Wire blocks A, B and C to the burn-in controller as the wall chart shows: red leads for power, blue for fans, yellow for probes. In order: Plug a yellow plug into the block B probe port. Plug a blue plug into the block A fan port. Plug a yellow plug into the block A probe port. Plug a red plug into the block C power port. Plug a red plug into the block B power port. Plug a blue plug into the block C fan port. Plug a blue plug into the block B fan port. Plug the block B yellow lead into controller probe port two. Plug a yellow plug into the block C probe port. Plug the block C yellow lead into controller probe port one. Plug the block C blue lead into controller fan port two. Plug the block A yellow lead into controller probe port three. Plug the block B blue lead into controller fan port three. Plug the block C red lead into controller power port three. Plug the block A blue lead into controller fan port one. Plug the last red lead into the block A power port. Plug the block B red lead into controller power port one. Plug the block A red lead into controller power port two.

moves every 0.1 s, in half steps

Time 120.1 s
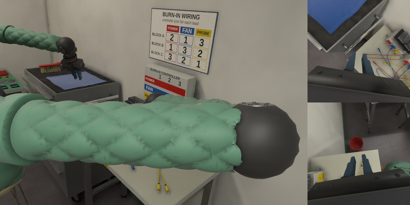C523 R529630421538585465432500427020e540546324 L398602562510591541597500477020e269544564

R483566514496552496500
R483572514496552496500
R485574513496552499500
R486574512496546499500e509546562
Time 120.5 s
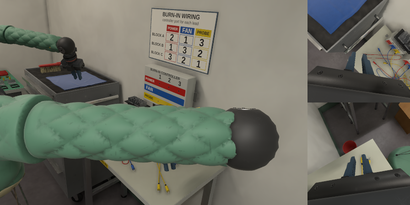C523 R526648426521583448407499463020e544554339 L398602562510591541597500477020e269544564

R487570510497538497500e506540554
R492556506499524499500e503532542
R496538501500512500500
R499518499
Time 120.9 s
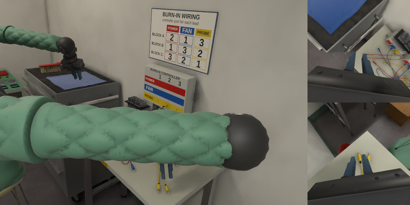C523 R524659427513582444403500478020e544560346 L398602562510591541597500477020e269544564

hold
R501500499500500500500
hold
R499498499
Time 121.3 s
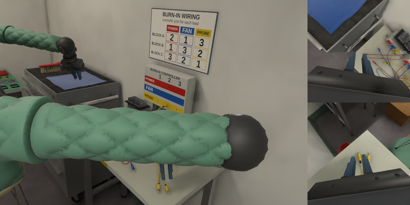C523 R524660427513582444403500478020e544561347 L398602562510591541597500477020e269544564

hold
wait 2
R501498496
hold
R501498496
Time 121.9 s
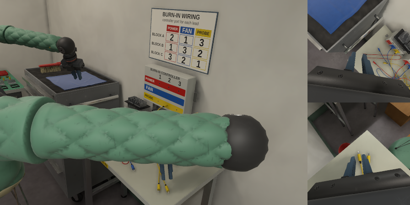C523 R524660427513582444403500478020e544561347 L398602562510591541597500477020e269544564

hold
hold
hold
R501514493503500500500
R504530490503498500500
